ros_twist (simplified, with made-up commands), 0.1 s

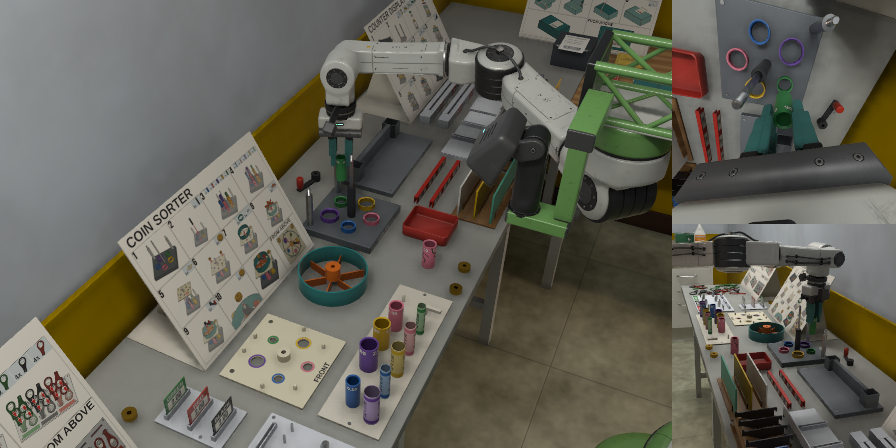R 926 -122 150, 0 0 -100, 93 37 0, 24. Base. Camera 274 1164 1098, 36 -70 -62, -89 -45 -1

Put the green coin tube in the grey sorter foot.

twist: {linear: {x: 0.004, y: -0.005, z: -0.122}, angular: {x: 0.00, y: 0.00, z: 0.00}}
gripper: {position: 0.014}
cmd_vel: {linear: {x: 0.000, y: 0.000}, angular: {z: 0.00}}
